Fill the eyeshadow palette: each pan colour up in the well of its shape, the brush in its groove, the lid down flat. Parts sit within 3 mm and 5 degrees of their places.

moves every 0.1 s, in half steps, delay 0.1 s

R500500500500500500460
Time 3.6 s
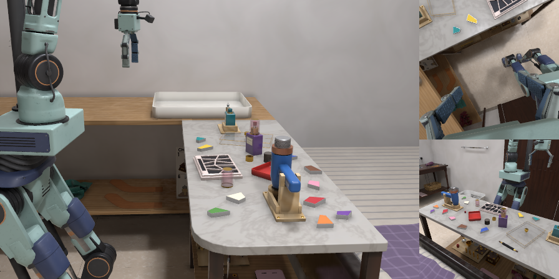C516 R427550673500600501494501400138e388456598

R503504492500500500460
R510510480500502500460
R522520459500504500460
R533530437500506500460
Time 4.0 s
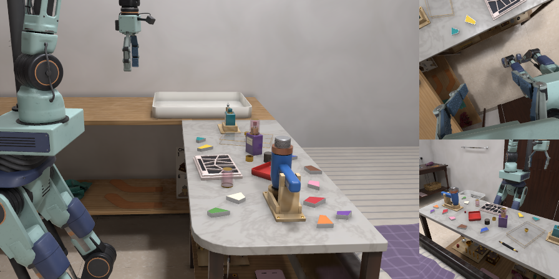C516 R429552669500600501493501400102e387455596

R543540415500508500460
R550546400500508500472
R554550390500508500500
R555550393500510500500
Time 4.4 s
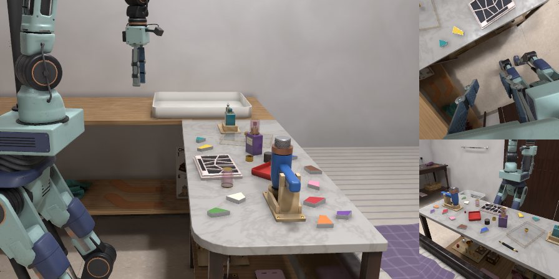C516 R438561651499600501487501401060e385455591

R556552392497510500500
R555552393497510500500
R555552393498510499500
R555552393498508499500
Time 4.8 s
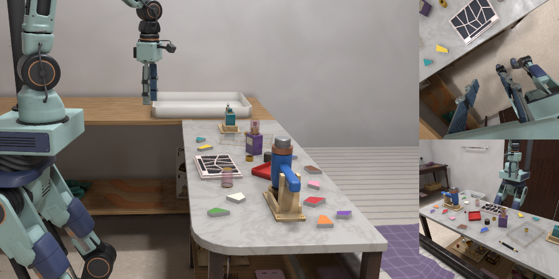C516 R453574624499600501479501402060e389455589

R555550393498508499500
R558552393498510499500
R555552393498510499500
R556550394497508498500
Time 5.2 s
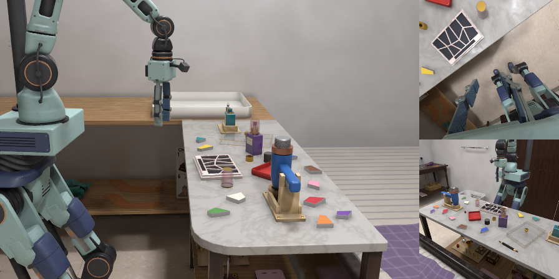C516 R464584603499600501473501404060e397457588

R556550394497508498500
R556550394498510499500
R558552393498510499500
R558552393498510499500
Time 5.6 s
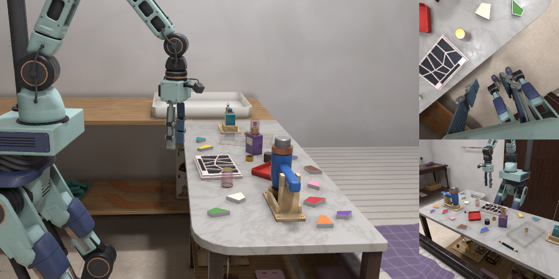C516 R478597576499600501465500406060e417464583

R558550393498510499500
R556550394498510499500
R558552393500508497500
R558552393500508497500
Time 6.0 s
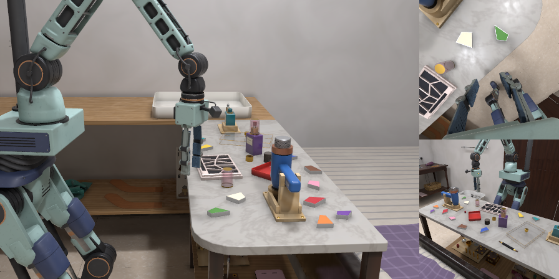C516 R490608552499600501458501409060e433475573

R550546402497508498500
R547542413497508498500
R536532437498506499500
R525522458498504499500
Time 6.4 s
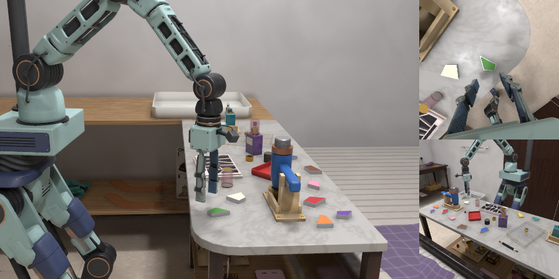C516 R500618533499600501453500412060e443488562

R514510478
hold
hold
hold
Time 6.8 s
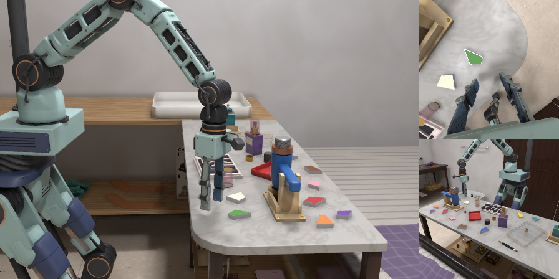C516 R502619530500600500453500412060e445490561

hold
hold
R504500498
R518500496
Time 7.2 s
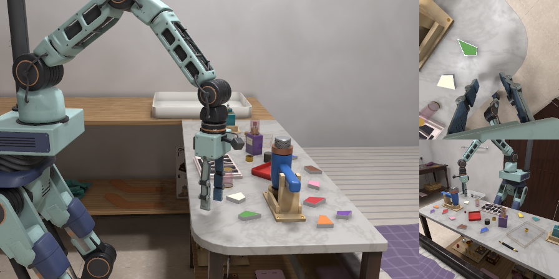C516 R502619530500600500453500412060e445490561

R532500494500498500500
R551498494500496500500
R560500491500494500500
R556502490
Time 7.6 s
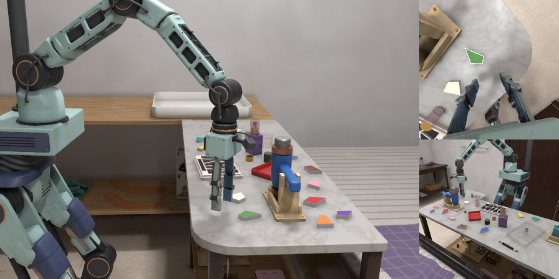C516 R512619529500600500455500411060e449497560

R542502492501496498500
R524500496
hold
R502500501498500499500
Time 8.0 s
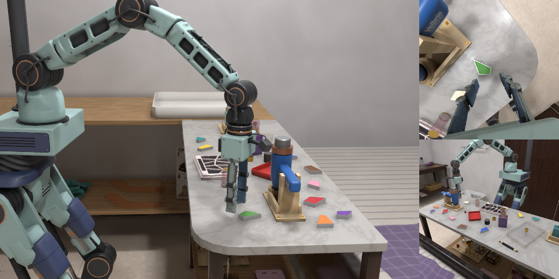C516 R518619527500600501457500410060e451501559

R499500502
hold
R501500498
R508500496
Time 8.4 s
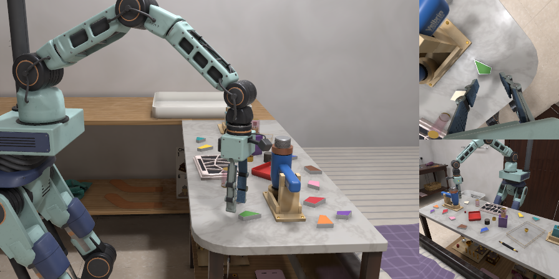C516 R518619528500600500457500410060e451501559

R515500497
R524500496500498500500
R528500494
R525500494500498500500
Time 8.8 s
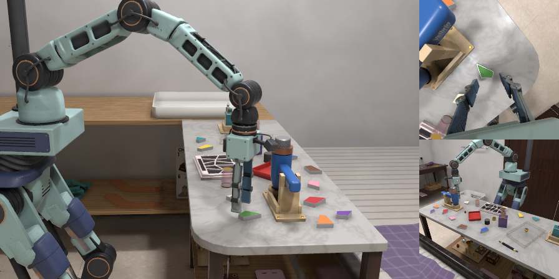C516 R523619527500600500458500409060e453505558

R519500495
R511500499
hold
hold
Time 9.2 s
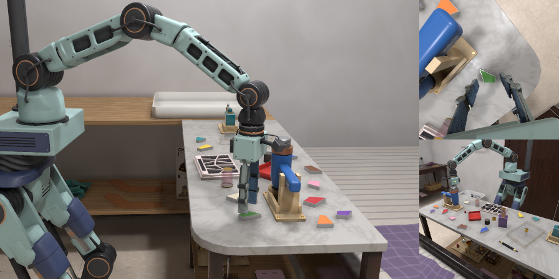C516 R525619526500600500458500409060e454508558

hold
R501512498
R501524498
R500526500
R500518500
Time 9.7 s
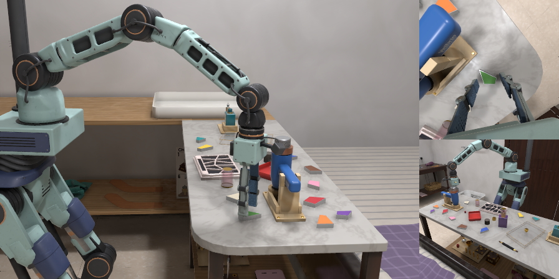C516 R526622526500600500458500409060e455510557

hold
hold
hold
hold
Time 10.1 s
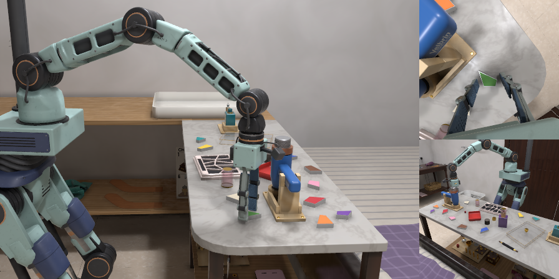C516 R525624526500600500458500409060e456511557

R500500500500500500469
hold
hold
hold
hold
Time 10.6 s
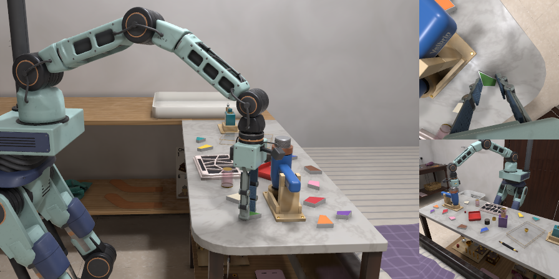C516 R525624526500600500458500409039e456511557

hold
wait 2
R500498500
R500494503
R496482515500502500500
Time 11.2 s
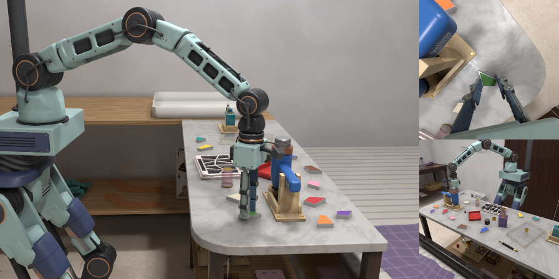C516 R526623526500600500458500409039e455510557

R491470531500506500500
R486454550500510500500
R482442569500512500500
R477438588500514503500
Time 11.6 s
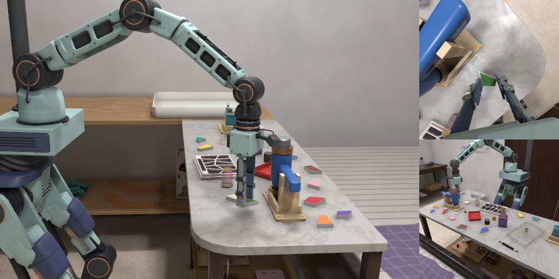C516 R523614537501600500452500412039e452499565

R473442598500516503500
R471452609502520501500
R469464612500520500500
R469478612499520502500
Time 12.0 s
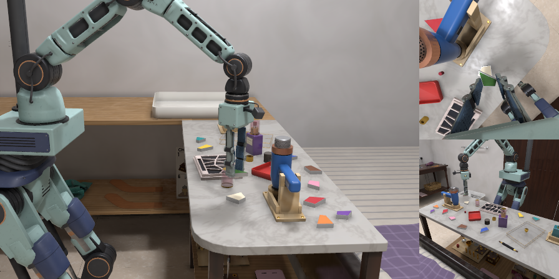C516 R516603560501600500440500420039e444486579

R469488618502520501500
R470496621502520501500
R468506617500520500500
R470520614500520500500
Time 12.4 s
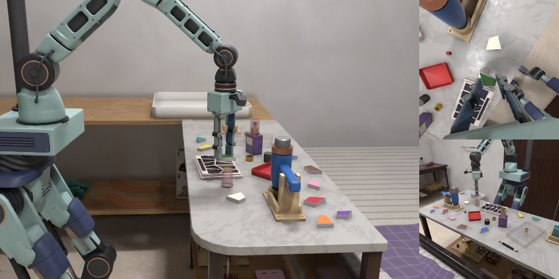C516 R510602583500600499430500429039e440481590

R472534608502518501500
R475542594502516501500
R478544577500514500500
R486534555501510498500e501514538
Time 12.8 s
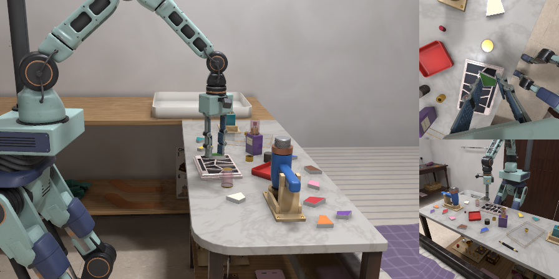C516 R503611607500600499420499440039e438483605

R493522532501506498500
R496514515
R499510504
R500510500
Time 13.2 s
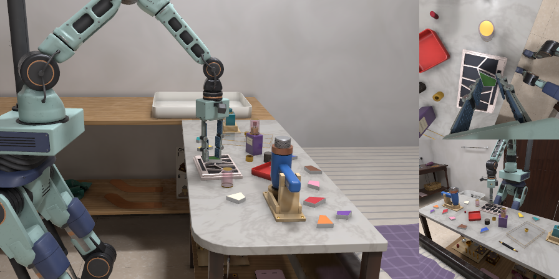C516 R502615612500600499418500442039e438484609

R500508500
R500504500
R500504500
hold
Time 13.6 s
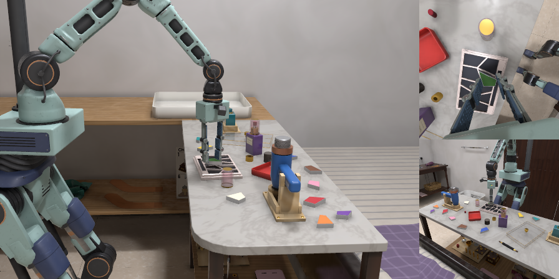C516 R502616612500600500419500442039e439485609

hold
hold
R500502503
R504504505
R504510505502498501500
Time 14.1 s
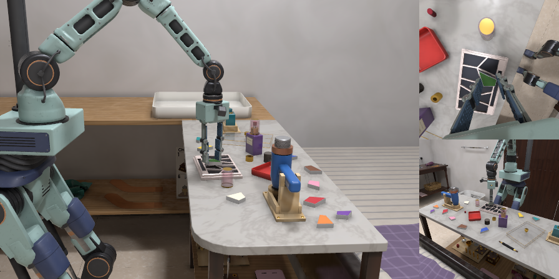C516 R502617612500600500419500442039e439486609

R503514502
R502514501501500498500
R500514500
R498512499
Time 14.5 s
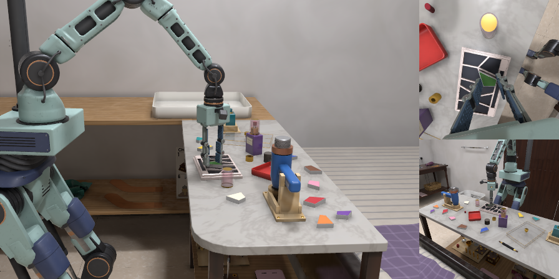C516 R503620613500600500419500441039e440487609

R500508500
R500504500
hold
hold
R500502500500500500528
